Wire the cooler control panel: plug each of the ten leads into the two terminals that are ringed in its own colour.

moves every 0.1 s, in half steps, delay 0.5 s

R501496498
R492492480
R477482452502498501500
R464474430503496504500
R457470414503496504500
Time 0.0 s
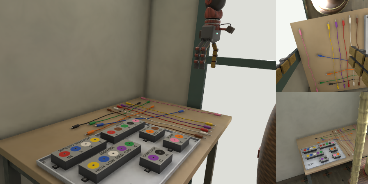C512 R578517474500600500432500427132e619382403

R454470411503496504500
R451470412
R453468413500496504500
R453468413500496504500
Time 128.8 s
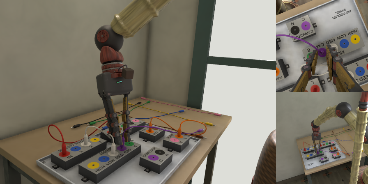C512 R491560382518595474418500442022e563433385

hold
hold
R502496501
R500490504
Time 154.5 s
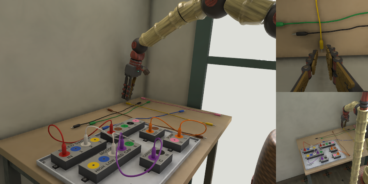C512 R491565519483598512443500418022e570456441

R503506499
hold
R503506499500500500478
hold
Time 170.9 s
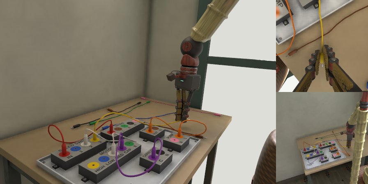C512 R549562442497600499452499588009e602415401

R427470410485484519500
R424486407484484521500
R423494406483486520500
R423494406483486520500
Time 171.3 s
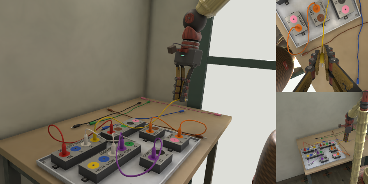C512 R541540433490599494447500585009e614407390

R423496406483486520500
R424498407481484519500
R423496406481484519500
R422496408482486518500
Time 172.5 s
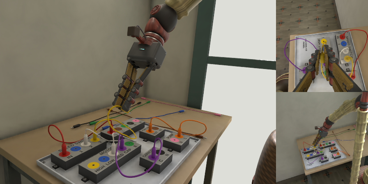C512 R490534373464581454422501562009e597413384

R489566490486494509500
R500552500493496505500
R505528503
R504506500499500502500
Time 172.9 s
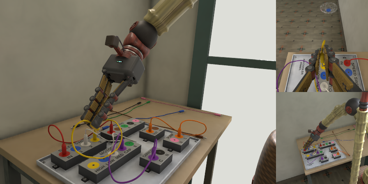C512 R475540357462569438415501553009e582422384

R503498499
hold
hold
hold
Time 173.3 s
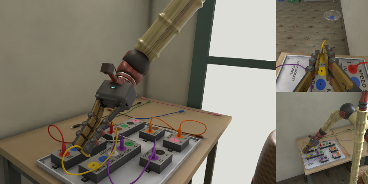C512 R473554355462562431412501548009e570434387

hold
R508510502
R513524505
R512526504
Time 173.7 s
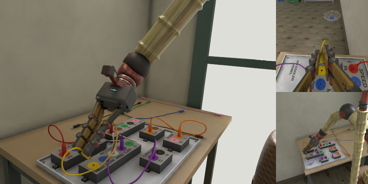C512 R473554355462561431413500549009e569435387

R505516503
R504506502
R504502500
hold
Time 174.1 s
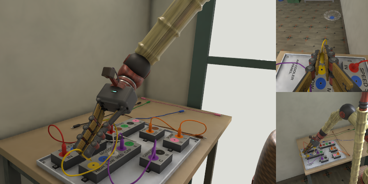C512 R474556355462561431413500548009e569435387

hold
hold
hold
hold
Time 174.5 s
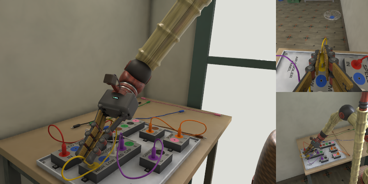C512 R474560355462561431413500549009e568437388

R507500504504500497500
R508498506506500497500
R511496510513500493500
R511496513519500490500
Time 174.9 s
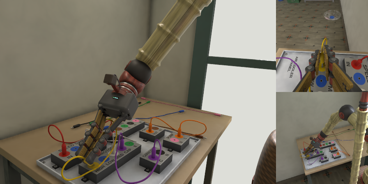C512 R474560355462561431413500549009e567438388

R512498511525500486500
R511500510528500485500
R510502507529500483500
R510502507527500483500
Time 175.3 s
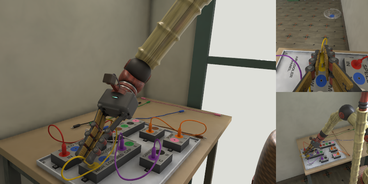C512 R474560356463563432413500549009e568437388

R510504507526500484500
R508504506525500486500
R505502503518500491500
hold
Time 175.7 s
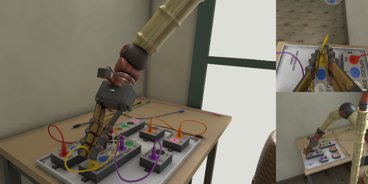C512 R475558357469578445412500548010e570431384

R505498503
hold
hold
R501498498504500497500
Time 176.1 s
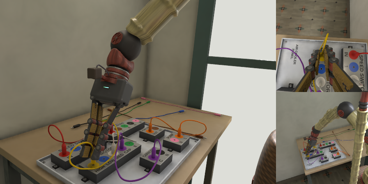C512 R476559358478589460412501548010e570428379

R500500496505500498500
R500506496
R502510496
R501514498
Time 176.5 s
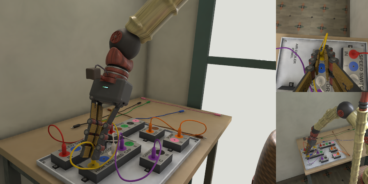C512 R476559359479589461412500548010e570428378

R503518499
hold
hold
R503508499
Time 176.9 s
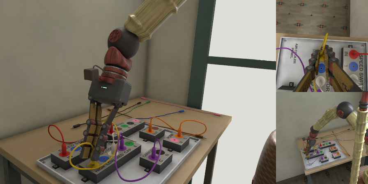C512 R476560358479591463412500548010e569428377

R500498500501500498510
R500498500501500498508
hold
hold
hold
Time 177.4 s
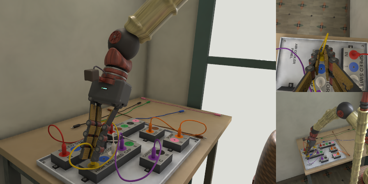C512 R476560358479590463412500548009e569428378

hold
R504492500
hold
hold
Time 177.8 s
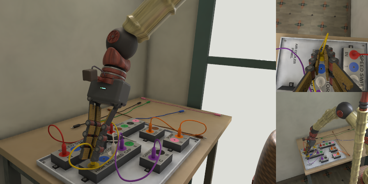C512 R476560358481591463412501548009e569428377

hold
R505492503506500497500
R510486507513500493500
R510484507514500494500
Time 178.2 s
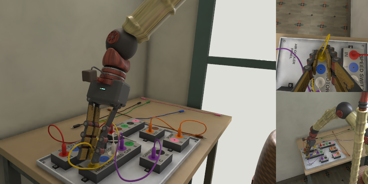C512 R475560358480591463412501548018e569428377

R508486506512500495500
R504490505507500495500
hold
hold
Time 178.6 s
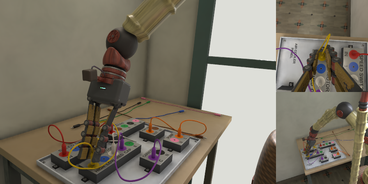C512 R476560358481592465412501548018e569428377

R504498500499500502482
hold
hold
hold
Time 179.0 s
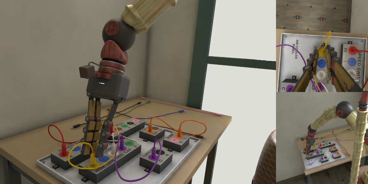C512 R477557360485595472413501549018e570426375

hold
hold
hold
hold
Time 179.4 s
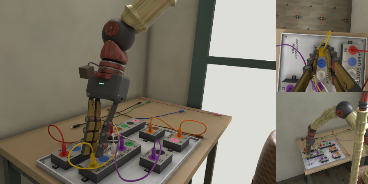C512 R477558360485595472413500549018e570426375

hold
hold
hold
hold
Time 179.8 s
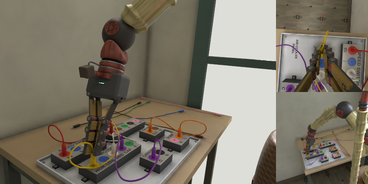C512 R477557360485595472413500549005e570426375

R502506501
R503510499
R505516498
R505522498503500499500
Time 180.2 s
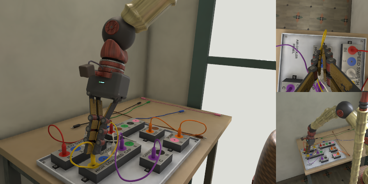C512 R477557360485595472413500549001e570426375

R506526497
R506528497
R507532499
R507534499
R508534497
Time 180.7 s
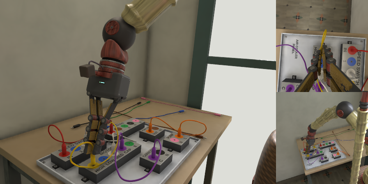C512 R477557360484595472413500548001e570426375

hold
hold
R507524499
R507514499
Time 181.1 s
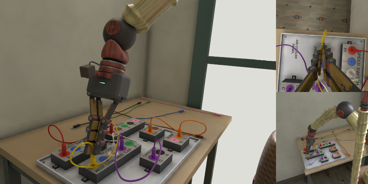C512 R477557360484595472412499548001e569427375

R506510501
R509514500
R508520497
R507524495
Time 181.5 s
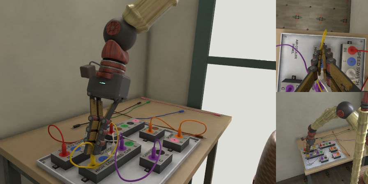C512 R477557360484595472412499548001e569427375

R510528494
R512530495
R508532497
R505534498
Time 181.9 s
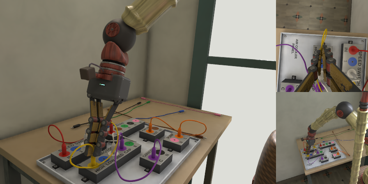C512 R477558360484595473412500548001e569427375

R507536499
R508536497
R509536496
hold
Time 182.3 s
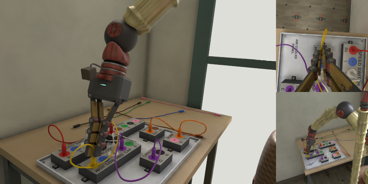C512 R477558359484595473413499549001e569427375

hold
R505514498
R502494501
R500490500
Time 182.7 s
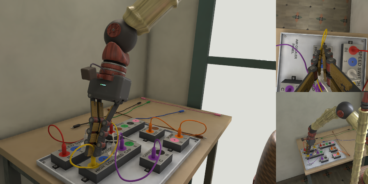C512 R477558360484595472412499548001e569427375

hold
R503490499
hold
hold
R502492501499500502516
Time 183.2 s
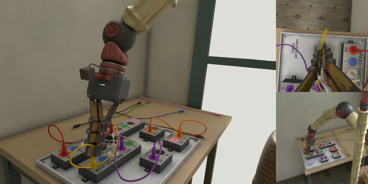C512 R477558360486595473412501548001e569427375

hold
hold
hold
hold
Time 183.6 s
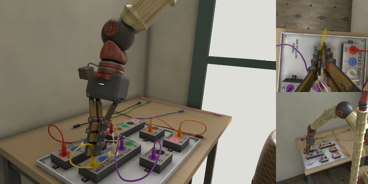C512 R477558360486595473413501548001e570426375

hold
hold
hold
R504496502
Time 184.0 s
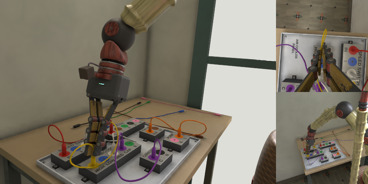C512 R477558360485595473413500548004e570426375

R511494513
R517490524
R514492521
hold
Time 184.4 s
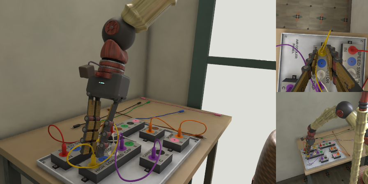C512 R477557360485595473413500548022e570426375

hold
hold
R510460512
R516424526504494497500
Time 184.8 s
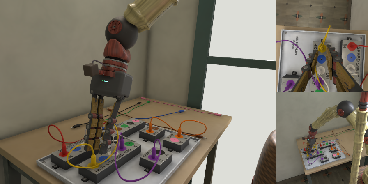C512 R479556363485595473413500549022e571425376

R513404532517474493500
R507410531528452490500
R498434535530438491500
R496464543523428494500
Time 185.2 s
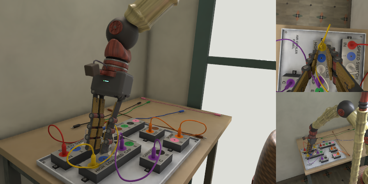C512 R479556363485595473412500548022e572425376

R496480547517424498500
R498486551512424502500
R499488554510422503500
R499490554507422504500
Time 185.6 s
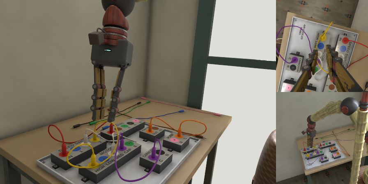C512 R481537370495599484403499525022e577419376

R496494555507424504500
R494496555506424505500
R495498558504422505500
R495498558503422506500
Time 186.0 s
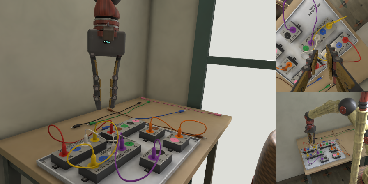C512 R480534381501600495405500469022e575420376

R495500558502422505500
R495500558502422505500
R492506559501424507500
R492512559501424507500
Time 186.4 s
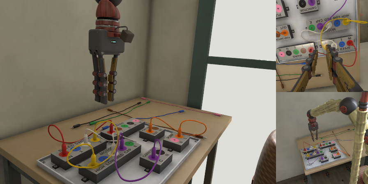C512 R478533393499600500438500422022e574421380

R492520559499422506500
R490530558498422508500
R490548558498422508500
R489562555496426507500
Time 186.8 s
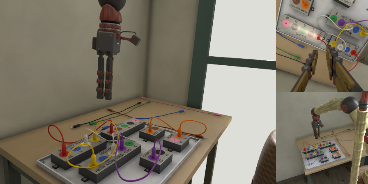C512 R476534406495600500492499400022e574422385

R492578546496438507500
R493584535496454507500
R498572521498470504500
R501552512499480502500
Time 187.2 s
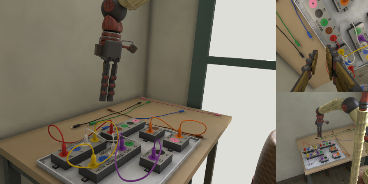C512 R473540419492599494549499413022e571426393

R502524505
R504504502501498503500
hold
hold
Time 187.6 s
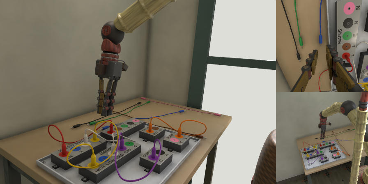C512 R471558429492599487580499440022e563436402

R510508507507504495496
R516520517514506491500
R519526519517506489500
R518526518516506490500
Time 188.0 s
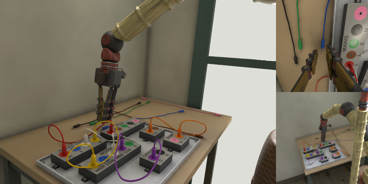C512 R471564430492599487584500446022e560440404

R512524511510504494500
R507522504504502497500
R504512500
hold
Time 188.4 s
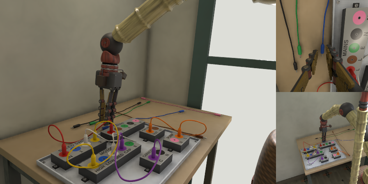C512 R473567432496600493582500443022e559441404

R504502500500500500482
hold
hold
hold
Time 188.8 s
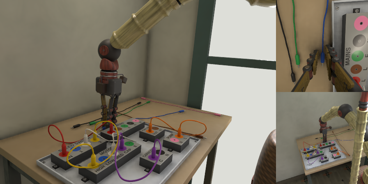C512 R475572434500600500581500441018e557444403

hold
hold
R505502498
hold
hold
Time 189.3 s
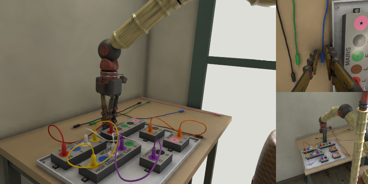C512 R475572434500600500581500441018e557444403

hold
hold
hold
R505462494502500496500
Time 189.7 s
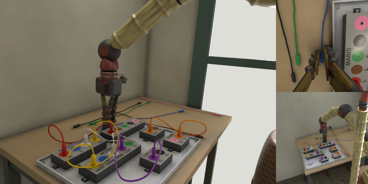C512 R474572434500600500581500441010e557444403

R506420489505500496500
R503384486506500497500
R507378479508498493500
R507382461515498488500
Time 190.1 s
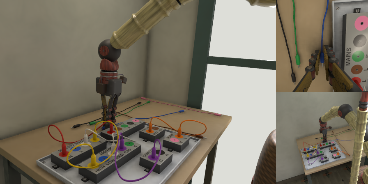C512 R474572434500600500581500441009e557444403

R510396438522498484500
R514422413529498479500
R519448395533498475500
R520472384536498474500
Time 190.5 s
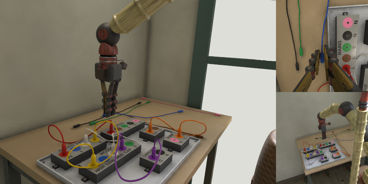C512 R475555432502600504581500441009e561437399

R521488382536498474500
R522500383536498474500
R520508387535498475500
R519522395533498476500
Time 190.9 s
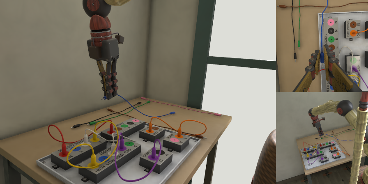C512 R478536416515597522582500443009e564430387

R515538406529498479500
R508558428524498483500
R503568447520498488500
R501564467513500493500
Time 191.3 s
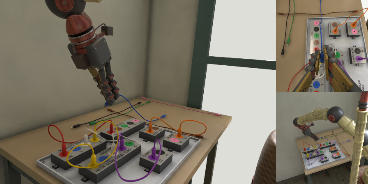C512 R481535391531583547583500444009e558434368

R502550483506500497500
R503526495
hold
hold
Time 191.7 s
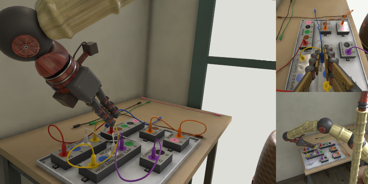C512 R483545373541566563584500445009e548450352

hold
R506512497
R511528497
R510528498
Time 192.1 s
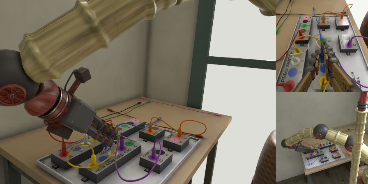C512 R482555369543562566584500445009e543461347

R504518500
R503508499500500500500
hold
hold
